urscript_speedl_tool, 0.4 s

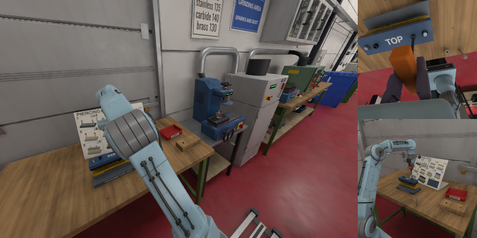R -299 354 502, 0 100 1, 85 -1 53, 21. Base. Camera 585, 0 48 88, 100 0 0

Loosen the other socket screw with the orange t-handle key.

speedl(in_tool([0.000, 0.000, 0.022, 0.00, 0.00, 0.00]), a=5)
rq_move(255)
set_base([0.000, 0.000, 0.000])
